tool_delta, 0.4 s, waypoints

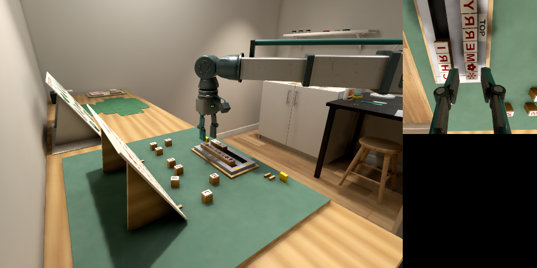R 21 284 686, 0 100 0, -84 0 -55, 32. Base. Camera 370, 0 38 93, 100 1 0

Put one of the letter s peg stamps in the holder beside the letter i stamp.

R376638515499500499500 B500500500
